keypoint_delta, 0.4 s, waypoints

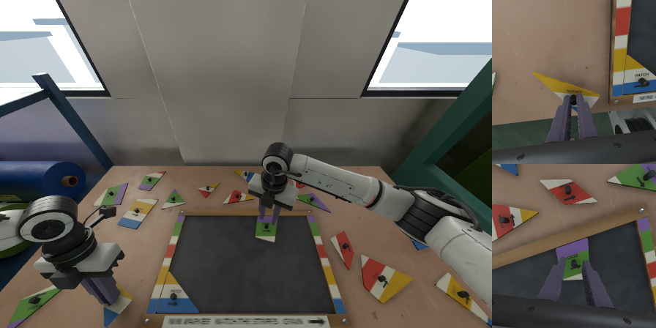R 75 503 289, 1 100 0, 89 -1 -46, 32. L -335 508 83, 0 97 -25, 100 0 2, 11. Base. Head 0 42. Camera 565, 0 67 74, 100 0 0

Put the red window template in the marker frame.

R528488602499499502497500499 L637483518503499505526499496 B500500500
